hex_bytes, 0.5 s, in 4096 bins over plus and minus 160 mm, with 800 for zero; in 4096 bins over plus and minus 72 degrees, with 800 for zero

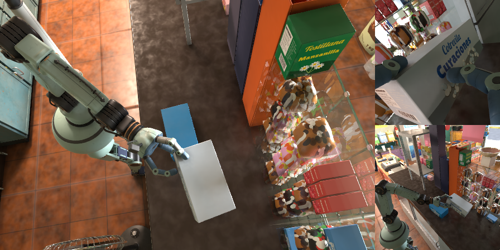R -98 748 171, 79 16 -59, -41 85 -32, 62, tips 0 -49 146, 18 11 142, -39 26 147. Camera 2121, -9 93 36, 100 10 0

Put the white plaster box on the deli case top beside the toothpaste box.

6EFD40728759801810ABB800800800800800800800800800
